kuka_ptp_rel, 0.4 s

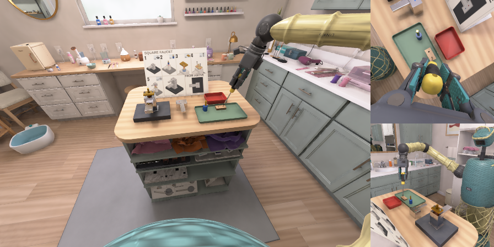R joints 140 50 49 99 123 72 -14, 757 -313 179, 18 23 -96, 77 -64 0, 31. Torso joints 502. Base. Camera 132 -36 462, 76 -2 -65, -4 -100 -2

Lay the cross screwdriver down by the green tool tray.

PTP_REL {A1 -0.79, A2 -1.33, A3 -0.18, A4 -0.64, A5 0.13, A6 0.30, A7 0.24}
GRIP(0.0)
